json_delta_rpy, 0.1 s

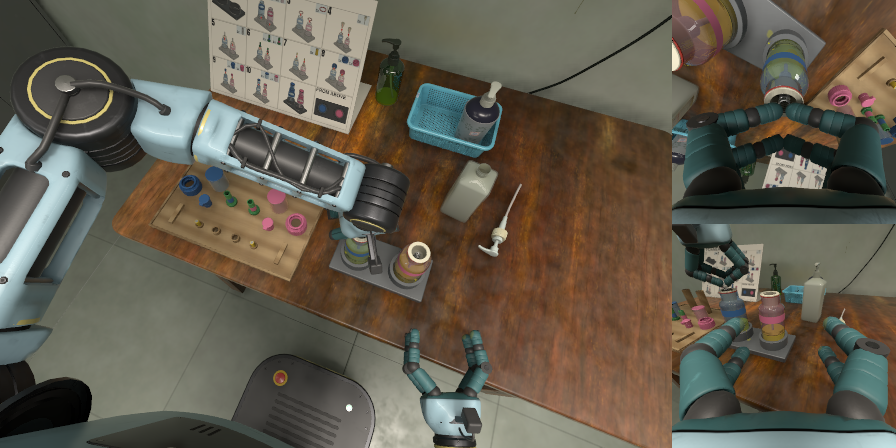R 324 -190 131, 94 33 -7, 33 -94 -1, 81, tips 18 -49 131, 19 49 131, -19 49 131, -19 -49 131. L 467 5 153, 27 11 -96, -48 88 -3, 2, tips 19 9 109, 19 -9 109, -19 -7 108, -19 6 108. Base. Camera 211 -41 711, 39 14 -91, 36 -93 1

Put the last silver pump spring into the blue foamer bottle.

{"left": {"position": {"x": -0.6, "y": 0.2, "z": -0.3}, "grip": 0.00}}
